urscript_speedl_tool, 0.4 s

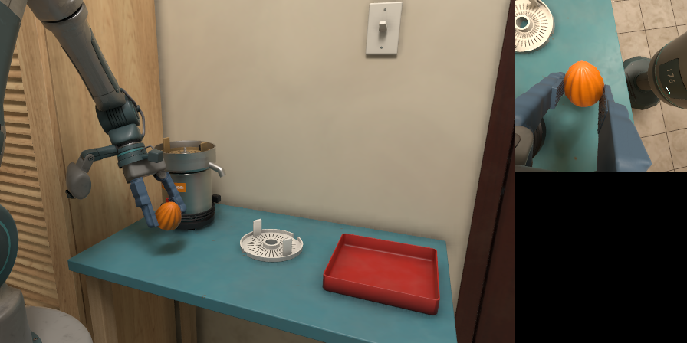R -224 343 777, 33 91 -27, -74 7 -67, 55. Camera 439, 0 28 96, 100 0 0

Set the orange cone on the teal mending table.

speedl(in_tool([-0.053, 0.025, 0.140, -0.06, 0.17, -0.15]), a=5)
rq_move(125)
